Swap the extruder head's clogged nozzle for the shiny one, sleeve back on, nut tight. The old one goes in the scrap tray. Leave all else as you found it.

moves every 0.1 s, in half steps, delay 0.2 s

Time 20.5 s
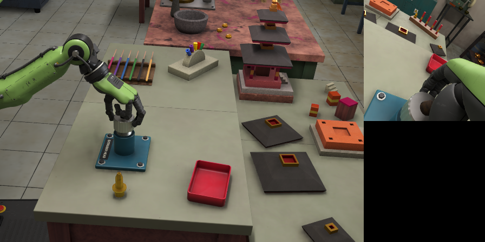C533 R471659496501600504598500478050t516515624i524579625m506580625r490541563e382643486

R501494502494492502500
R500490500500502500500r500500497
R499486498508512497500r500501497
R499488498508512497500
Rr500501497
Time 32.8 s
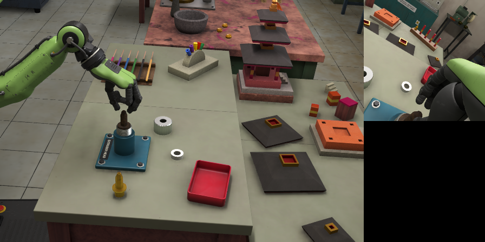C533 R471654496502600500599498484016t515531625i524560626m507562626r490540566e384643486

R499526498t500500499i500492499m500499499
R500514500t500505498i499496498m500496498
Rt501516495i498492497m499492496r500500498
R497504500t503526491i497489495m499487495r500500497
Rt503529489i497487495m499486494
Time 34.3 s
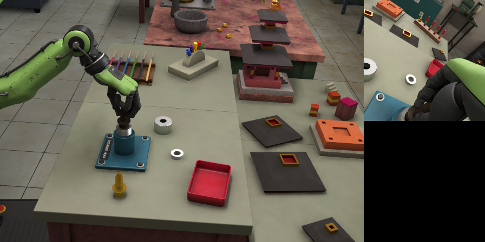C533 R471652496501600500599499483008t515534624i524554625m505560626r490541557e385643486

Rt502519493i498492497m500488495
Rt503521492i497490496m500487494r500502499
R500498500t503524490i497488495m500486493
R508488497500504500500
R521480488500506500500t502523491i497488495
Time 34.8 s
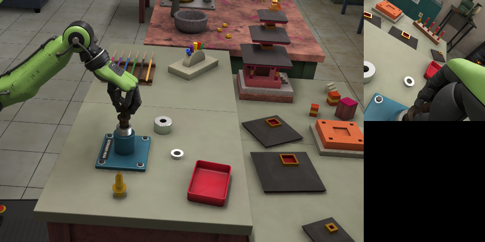C533 R471651496500600500598500483008t515534624i524555625m506560626r490544556e386642487

R544484476498512501500t502522492i497489496m500486494
R566494465500516500500
R580506458500516500500
R587512453500516500500t502521492i498490496m499487494
R587518453500514500500
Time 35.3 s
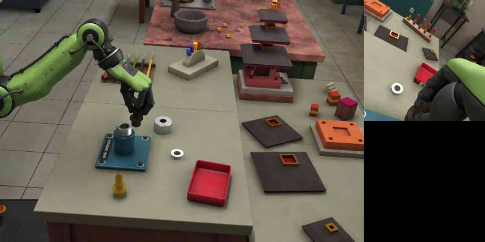C533 R484649489500600500596500472009t515534624i524555626m507560626r490544555e399638483

R586522452499512498500
R584526453499510498500
R584526453499508498500
R584530453499506498500
R583532454499504498500
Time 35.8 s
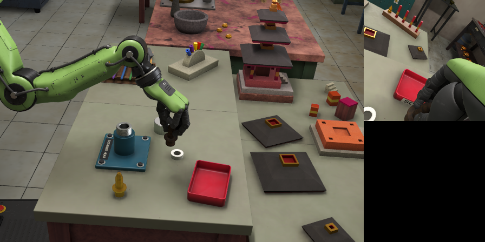C533 R508655477499600500593501462008t515534624i525554625m507560626r490544555e415630480

R578534457
R570534460
R551532471
R529532482
R511538492499498498500
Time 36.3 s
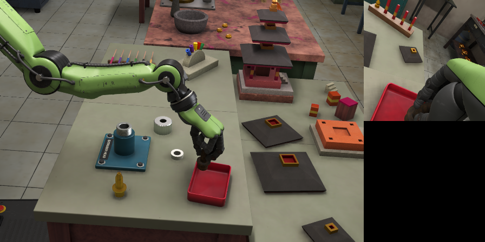C533 R527665466499600500592501460008t515534624i525554625m507560626r490544555e431617481

R503542498499496498500
R500536500
R498524501
R498512501
hold
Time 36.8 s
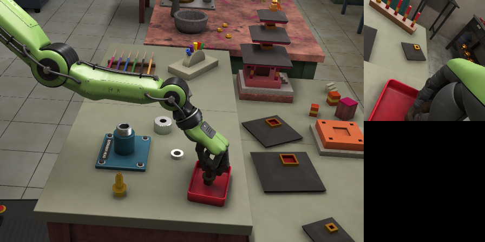C533 R529674465500600500593500462008t515534624i525554625m507560626r490544555e433615482

R500498500
Rt503520492
Rt502516494i497493497m499490495
R500500500t501505498i499498499m500497498
Rt500499500i500501500m500501500
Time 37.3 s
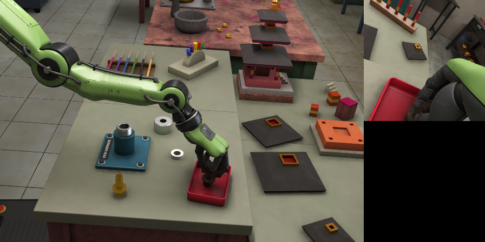C533 R529675465500600500593500462008t515534624i525554625m507560626r490544555e433615482

R500500500t500498500i501502500m500502500
Rt500497500i500503500m500503500
R498496501t500496500i500504500m500504500
R498490501t500491500i500515500m500509500r500498504
R500478500t500494500i499512500m500506500r500499505
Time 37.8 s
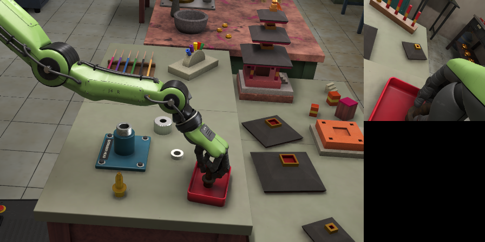C533 R529674465500600500593500462016t515530624i525558625m506564626r490544555e433615482

R500464500500502500500r500499505
R498456501i499502500r500499506
R493454500499502498500
R473460497497502492500r500499504
R448470495492502486500r500499502
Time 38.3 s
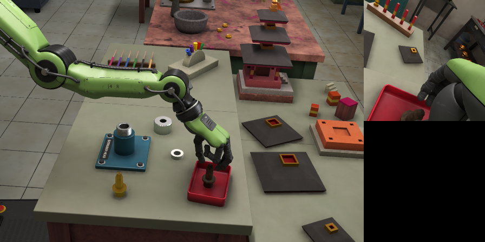C533 R528664465502600499592498461031t515524624i524570626m506570626r490541564e431616480

R424476493492500481500r500499502
R410478490489496478500
R400484490488492476500
R397488490485488476500
R398492491484482477500
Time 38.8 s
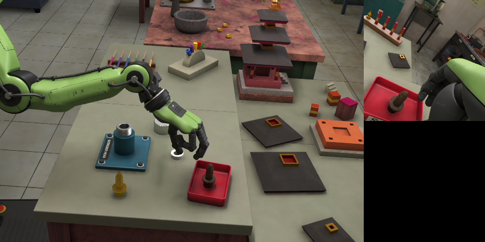C533 R509658462519598491591479464031t515524624i524570626m506570626r490540566e405632470

R401494492485478482500
R403498490487482489500
R401500489493488497500
R401504489494486502500
R405506491492478503500
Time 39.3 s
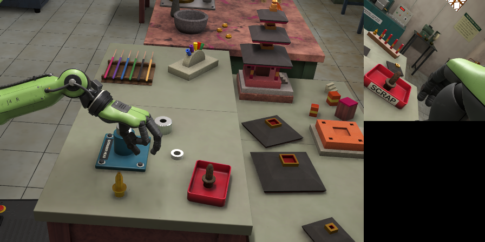C533 R482656459534593484591463481031t515524624i524570626m506570626r490540566e373629450

R425508492492474506500
R448510495492474506500
R469508498493480505500
R482506498495486503500
R490502500497492502500
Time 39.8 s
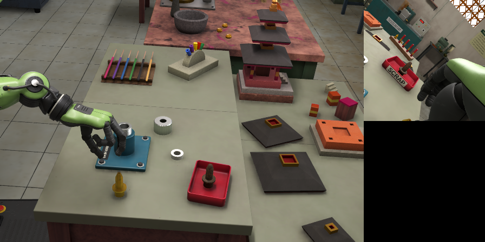C533 R465658457534593484594466503031t515524624i524570626m506570626r490540566e360609431

hold
hold
hold
R503502498503508500500
R506502498507516500500
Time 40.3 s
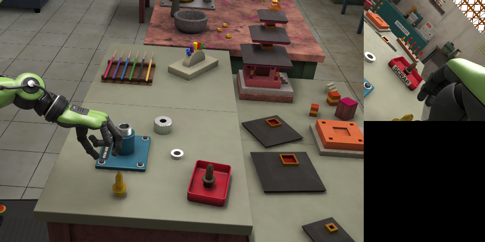C533 R464658457534593484594467507031t515524624i524570626m506570626r490540566e360607429

R508502497510522500500
R510504497511526502500
R512506496512530504500
R514506495514532502500
R518506495513534505500
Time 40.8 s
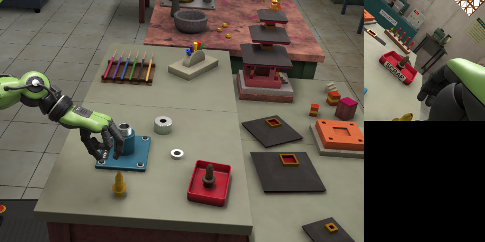C533 R466659456529595486594469484031t515524624i524570626m506570626r490540566e361616436

R518510495513534508500
R520512493513532508500
R519514492514532510500
R519520492514532512500
R517526493513532515500t500503501i500495500m500495500
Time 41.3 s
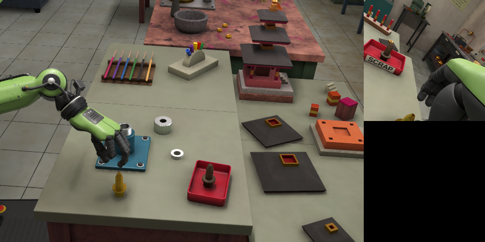C533 R470662454519598491586479453031t515524624i524570626m506570626r490540566e369627447

R513530494511528519500t500504501i500494500m500494500
R508534497511524519500t500505500i500494500m500494499
R503532498509518516500t500506500i500494500m500494500
R500528497505512511500t500506500i500494500m500494500
R499524498502502506500t500505500i500494500m500495500
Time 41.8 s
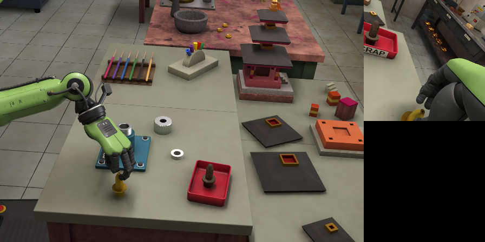C533 R473671454503600499573497432019t515529625i524563626m506563625r490540566e380633458

R500522500i500494500m500500499
R500514500500498500500t500501499
Rt500509497i499497498m500495498r500500499
Rt501515495i498495497m500491497r500500497
Rt502517495i498494497m499491497
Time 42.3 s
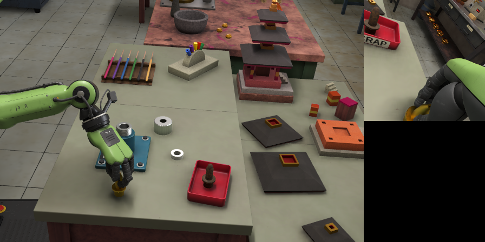C533 R473675454500600500573500431012t514531625i524557626m506560625r490540566e381634459

Rt502514496i499495498m499493498r500500497
Rr500500497
R500498500i499494498
R498486501500502500500t501514496m500493497r500500497
R499470506500506500500r500500497
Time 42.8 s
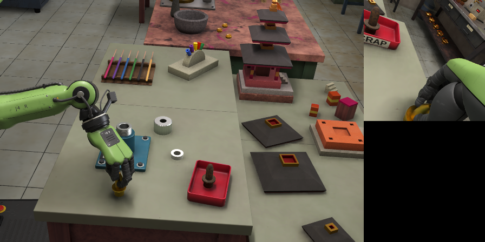C533 R473675454500600500573500431011t515533624i524557625m506559626r490540561e381634459

R499452520500500500500t501515496i499493498m500492497
R501442539500492500500r500501497
R499436557500484500500t501515495
R499432572500478500500t501517494i498492497m500491496
R498434580500472500500m499490495r500501499
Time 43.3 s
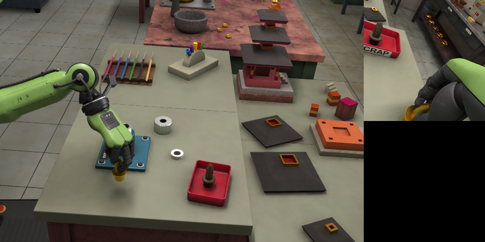C533 R472663461500600500575500434010t516533625i524557626m506560626r490541557e383635461

R497440583500468500500
R499446582500466500500r500501499
R498454580501466502500
R498464577501466502500
R498476570500466500500
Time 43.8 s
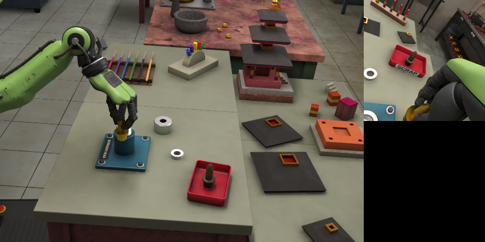C533 R471646484500600500592500462010t516533624i524557625m505559625r490542556e389639474

R497496558500472500500
R498512546500478500500
R500524527500486500500
R499528513500494500500
R499518506
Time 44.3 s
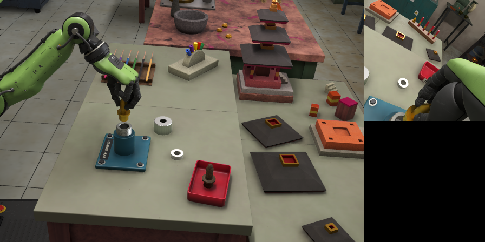C533 R471647495500600500598500481010t516533624i524557625m505559625r490542556e389642486

hold
R500500500500500500500
Rt500517494i498492497r500501500
hold
R498502501499498498500
R497506500498494497500
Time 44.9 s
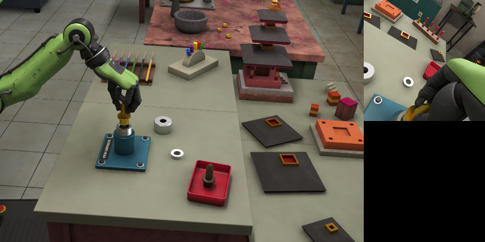C533 R471650496500600500598500482010t515533624i524557625m505559625r490543556e388642487

R498510501498494497500
R500512500498496497500
R500514500
R500516500498498501500
R500518500
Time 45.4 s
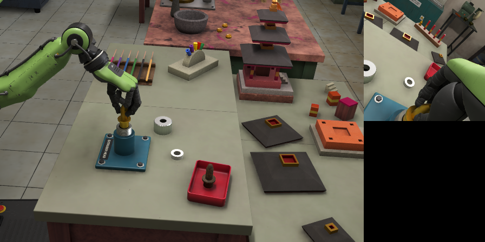C533 R471653496502600498599497486010t515533624i524557625m505559625r490543556e384643486

R498516501
R498514501
R500512500
R500506500500500500500
Rt499517494
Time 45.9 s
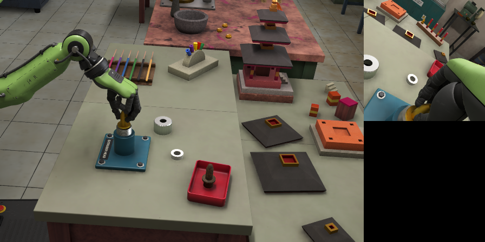C533 R471657496502600498599498487010t515533624i524557625m505559625r490543556e382643486

hold
hold
R500502500t500509497i499496498m500495498
R500504500t501500500i500501500m500499500
Rt500499500i500502500m500502500
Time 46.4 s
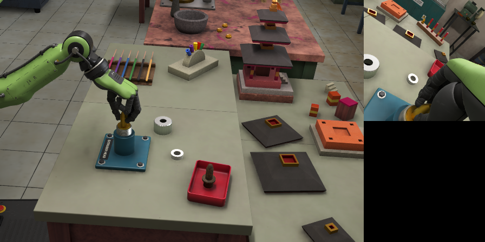C533 R471657496502600498599498487010t515533624i523557625m505559625r490543556e382643486

Rt500498500i500503500m500503500
R500498500t500497500i500504500m500504500
R500492500t500500499i500501500m500500499
R500476500t500492500i500509500m500507500r500499503
R500464500499502498500t500485500i500516500m500515500r500499505
R506450501500502497500i500516500m501515500r500499505
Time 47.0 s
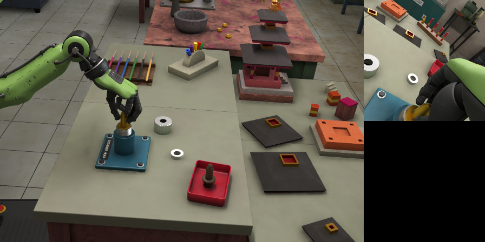C533 R471656496502600498599498487017t515530624i524561625m505562625r490543556e383643486

R513444501501504494500m501510500r500499505
R532454500501502492500r500499505
R553472499500500490500r500499504
R573498500500498486500r500499503
R583524500500496483500
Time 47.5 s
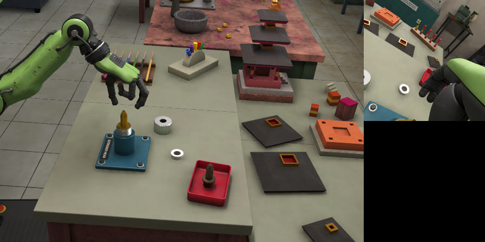C533 R476644496507600498599493485048t515515624i524578625m506578625r490541564e393641487

R580548499500494483500
R569564498500494483500
R553572499500494483500
R539572499500494486500
R524556500
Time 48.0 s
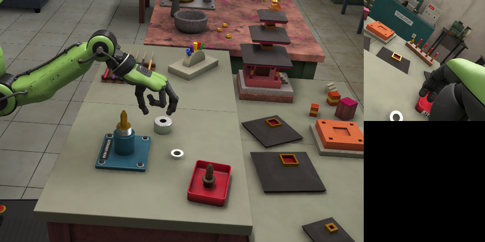C533 R497654495521598499597479489048t515515624i524578625m506578625r490540566e395641488

R513540501
R506520501
hold
hold
hold
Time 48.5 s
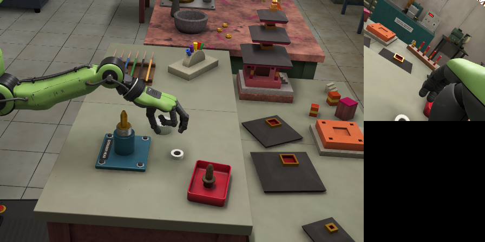C533 R502665496525597499596475491048t515515624i524578625m506578625r490540566e395641489

R512512499499500506500
R526528499500502514500
R532548500501504522500
R530564498501504526500t500505500i500496500m500496500
R519562499501504526500i500495500m500495500
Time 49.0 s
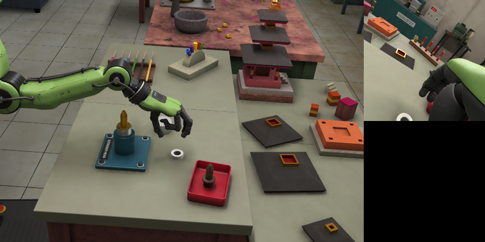C533 R505671495516599499598484490048t515515624i524578625m506578625r490540566e401639490

R509550499501502522500t500505500i500495500m500495500
R503538500499500513500t500505500i500495500m500495500
R500526500t500504500i500495500m500495500
Rt500504500i500495500m500495500
R500502500500500500500t500504500i500495500m500495500
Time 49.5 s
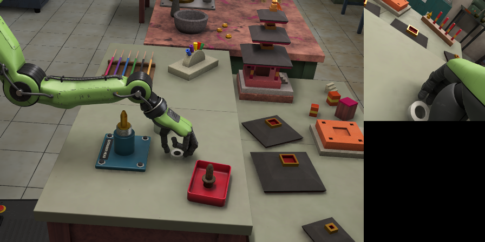C533 R508684495500600500599500489034t515522624i524571625m506571625r490540566e410635493

R500500500t500501500i500495500m500495500
Rt500502500i500499500m500499500
Rt501507499i500498499m500498499r500500499
Rt501512497i499497499m500497498r500500497
Rt501513497i499495499m500495498
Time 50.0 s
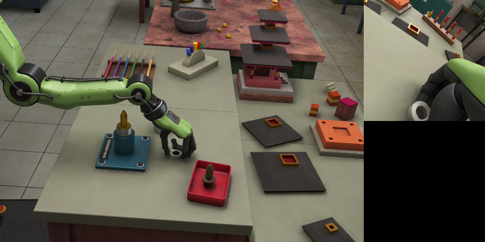C533 R508684495500600500599500489030t515522625i524568626m506567626r490540566e410635493

Rr500500497
R500498500i499493498m500494498r500500497
R499482498
R494464499500502500500r500500497
R481442501
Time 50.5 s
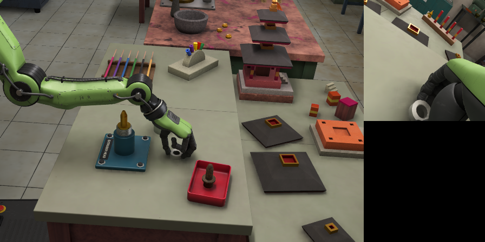C533 R508681495500600500599500488028t515524624i524568625m506567625r490540561e410635492

R464426501500504500500t501512498r500501497
R451416500500504500500
R444412500500504500500
R440414501501504502500t501512497r500501498
R437416501500504503500
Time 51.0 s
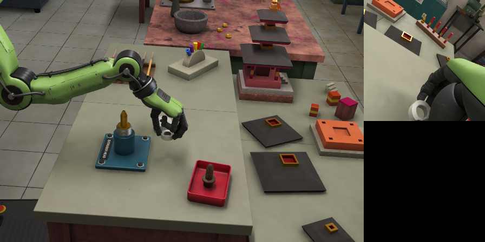C533 R498663495501600500599499485028t515524625i524567625m506567625r490541558e404638490

R432418501500504503500
R430424501501506502500
R430440501
R434460500500504500500
R448492500
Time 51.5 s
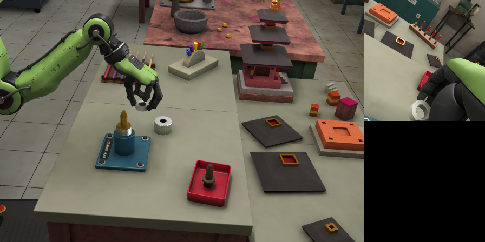C533 R478642495501600500598499481028t515524624i524567625m506567625r490542556e399639487

R466520500500500503500
R483532500500498503500
R494530502
R500520503
hold
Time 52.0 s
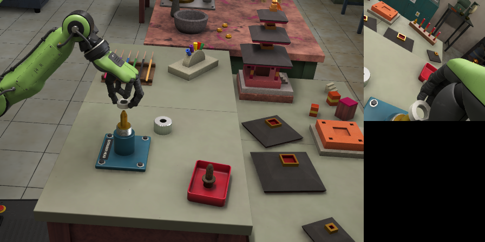C533 R471647495500600500598500481028t515524624i524567625m506567625r490542556e390642486

hold
R500500500
hold
R500504500500498500500
R500510500
R500512500
R500512500
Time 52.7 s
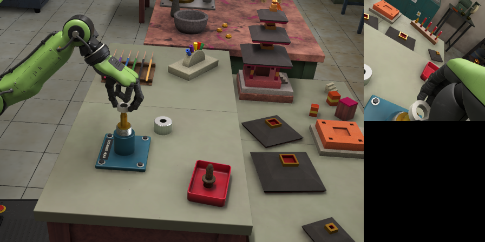C533 R471648495500600500598500482028t515524624i524567625m506567625r490542556e389642486

R501514502
R500516500500498500500
R500518500
R500520500
R500522500500498500500
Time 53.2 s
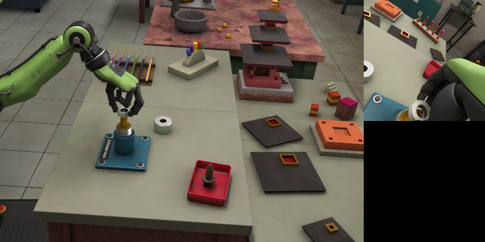C533 R471652495500600500598500482028t515524624i524567625m506567625r490542556e386642486

R498524501
R498522501
R500520500
R500514500499498498500
R500512500
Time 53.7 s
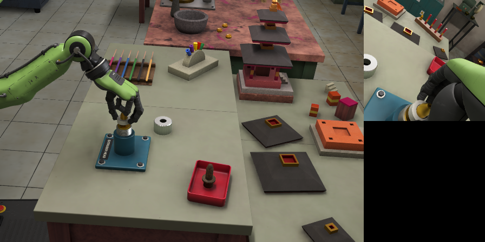C533 R471658495500600500599500483028t515524624i524567625m506567625r490542556e383643486

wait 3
R500502500t500506499i500497499m500497499
Rt501500500i500499500m500499500
Rt500499500i500502500m500502500
Rt500497500i500503500m500503500
R500498500t500497500i500504500m500504500
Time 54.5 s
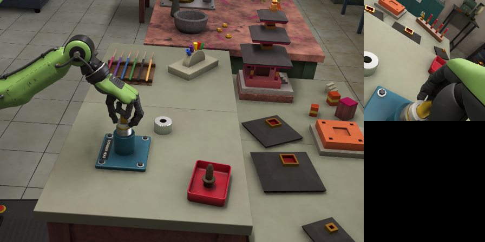C533 R471660495500600500599500484030t515523624i524568625m506568625r490542556e382643486

R500490500t500500499i499500500m500501500
R501474502500502500500t500493500i500508500m500509500r500499504
R501462502t500485500i500516500m500516500r500499505
R501456502500502500500t500484500i500517500m500517500r500500507
R505456507t500489500i500511500r500499506
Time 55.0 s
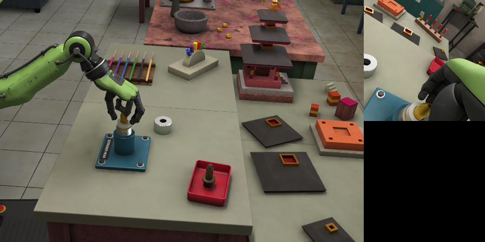C533 R471655495500600500599500483047t515516624i524577625m507578625r490541559e384643486

R516468523500492497500r500499505
R527484542501482494500
R541500562500474493500
R550514575501468492500
R555528581500468490500
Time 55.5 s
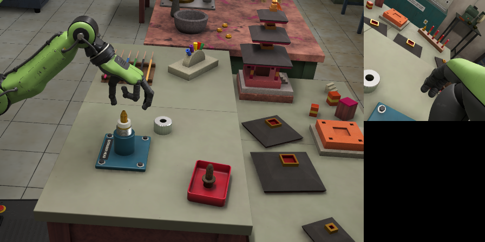C533 R477648503504600500600497495069t515505624i524588625m507588625r490540566e391642494

R555536581500470490500
R549542573500476490500
R542544563500482490500
R531538547501488494500
R518528529500492497500
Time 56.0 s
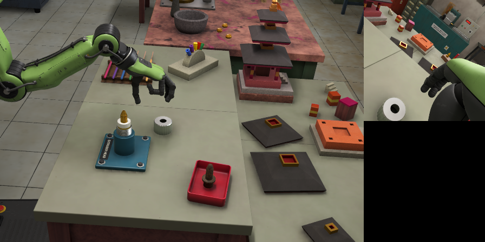C533 R491658523511599502597488519069t515505624i524588625m507589625r490540566e395641510

R508514514
hold
R498500501
hold
R501504502
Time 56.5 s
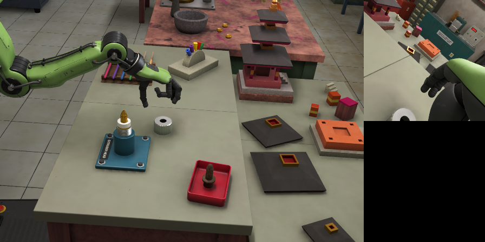C533 R493662527513599503597487523069t515505624i524588625m507589625r490540566e396640512

R508516501500500503500
R514534502499498508500
R517554503496498512500
R514566502498498514500t500505500i500496500m500496500
R507562500498500511500t500506500i500495500m500495500
